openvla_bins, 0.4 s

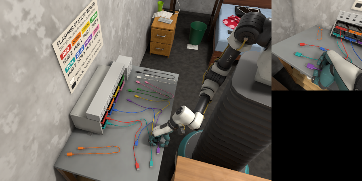R 116 290 1024, -6 91 41, -99 -10 9, 8, tips 17 30 107, 18 64 108, 7 44 72, -10 40 65, -21 39 58. Base. Camera 1768, 0 -65 -76

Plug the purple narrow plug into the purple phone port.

123 106 104 128 147 150 30 128 128 128 128 128 128 128 127 129 128 128 129 128 128 129 128 128 128
